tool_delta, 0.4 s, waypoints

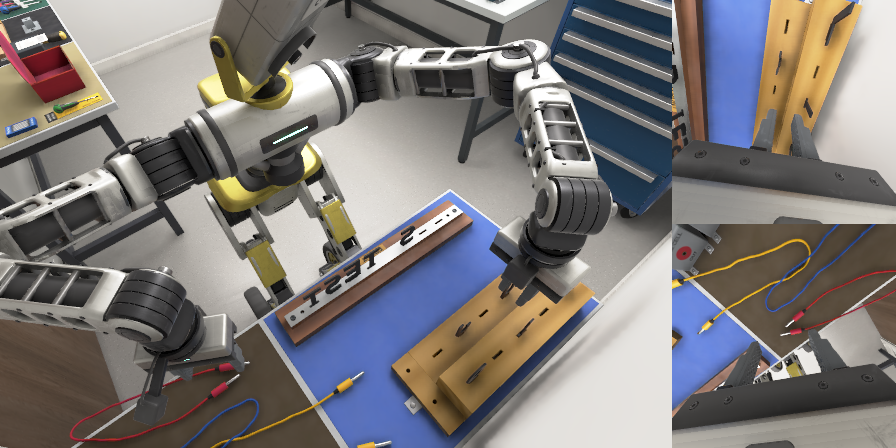R -223 561 172, 0 100 0, -99 0 -14, 66. L 240 557 278, -1 100 1, 59 1 -81, 22. Base. Camera 1439, -6 79 60, 100 7 0

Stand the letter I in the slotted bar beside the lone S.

R500500500500500500500 L501544512499500499500 B500500500
